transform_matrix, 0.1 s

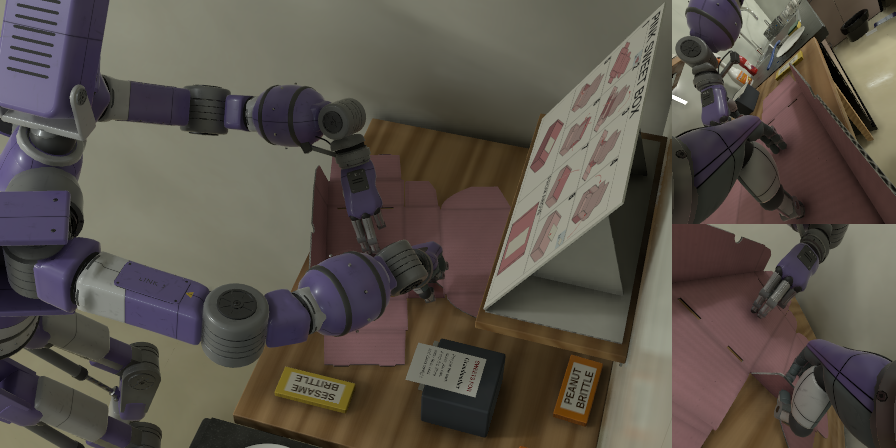R 687 -123 875, 37 -5 -93, 20 98 2, 0, tips 18 37 105, 19 53 108, 7 44 69, -10 40 61. L 596 50 858, 22 -2 -98, 1 100 -2, 76, tips 14 -1 124, 22 -92 125, 6 -93 126, -10 -41 64. Base. Camera 418 -1266 2304, 6 68 -73, 99 -13 -4
right matrix: -0.908 0.196 0.370 0.687 0.190 0.980 -0.053 -0.123 -0.373 0.022 -0.927 0.875; gripper: 0.000; thumb: 0.018 0.037 0.105; index: 0.019 0.053 0.108; middle: 0.007 0.044 0.069; ring: -0.010 0.040 0.061
left matrix: -0.976 0.006 0.218 0.596 0.000 1.000 -0.025 0.050 -0.218 -0.024 -0.976 0.858; gripper: 0.076; thumb: 0.014 -0.001 0.124; index: 0.022 -0.092 0.125; middle: 0.006 -0.093 0.126; ring: -0.010 -0.041 0.064
base: 0.000 0.000 0.000

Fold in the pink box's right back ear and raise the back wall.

right matrix: -0.909 0.196 0.368 0.689 0.185 0.981 -0.064 -0.117 -0.374 0.010 -0.928 0.874; thumb: 0.021 0.058 0.091; index: 0.025 0.030 0.089; middle: 0.007 0.044 0.066; ring: -0.010 0.041 0.058
left matrix: -0.979 0.005 0.205 0.596 0.003 1.000 -0.011 0.052 -0.205 -0.010 -0.979 0.840; thumb: 0.015 -0.002 0.125; index: 0.024 -0.092 0.126; middle: 0.006 -0.092 0.126
